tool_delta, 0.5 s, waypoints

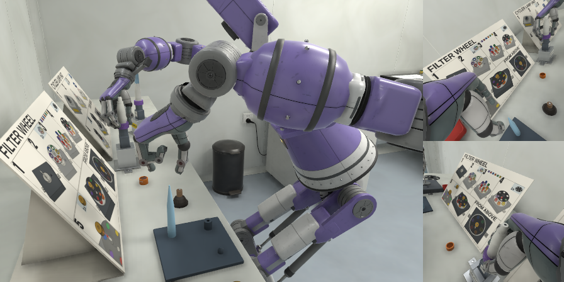R -272 278 891, 24 95 -22, -65 -1 -76, 31, tips 15 23 125, 24 68 126, 6 70 126, -10 40 66. L -86 245 511, 3 98 19, 99 0 -17, 23, tips 15 -21 124, 15 -73 125, 6 -43 74, -10 -40 66. Base. Camera 423, 0 36 93, 100 0 0

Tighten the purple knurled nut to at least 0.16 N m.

R499499502484500554482t502520495i499493498m500492497r500500497 Lt500500500i500501500m500499500r500500500 B500500500
